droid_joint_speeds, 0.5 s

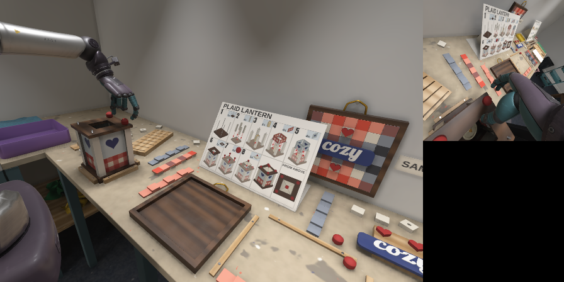R joints -89 56 -75 76 23 80 82, 459 335 237, -5 9 -99, 50 -86 -10, 68, tips 16 4 126, 24 86 126, 6 87 125, -10 40 66, -21 39 59. Torso joints 675. Base. Camera 152 -400 466, 67 62 -41, 69 -72 4

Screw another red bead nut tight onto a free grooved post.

[0.00, 0.00, 0.00, 0.00, 0.00, 0.00, 0.00, 0.58, 0.000, 0.033, 0.000, 0.000, -0.019, -0.001, 0.000, -0.020, 0.000, 0.000, 0.000, 0.000, 0.000, 0.000, 0.000, 0.000, 0.000, 0.000, 0.000]
